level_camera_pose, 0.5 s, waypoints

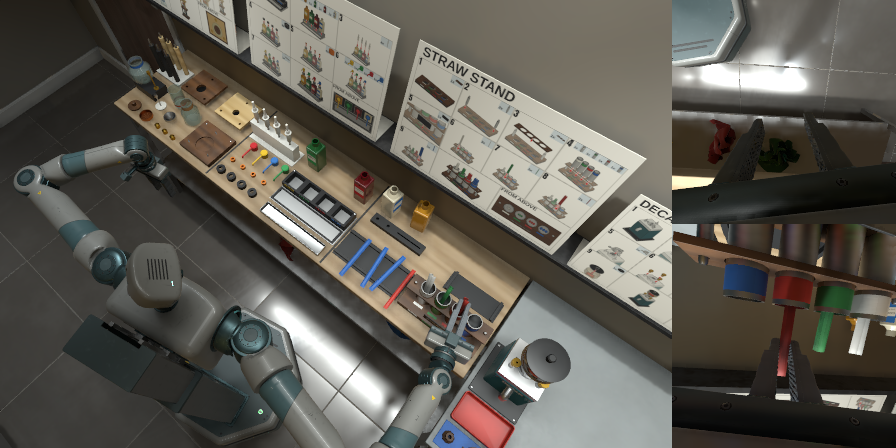R 368 1298 383, 46 17 87, -88 0 47, 13. L -675 1403 873, 0 100 0, -88 0 47, 55. Base. Camera 1488, -1 89 46, 100 2 0
R592825346546517587412500547013 L331851468500600500412500547055 B500500500

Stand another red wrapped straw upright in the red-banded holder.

R592833346546518587412500547000
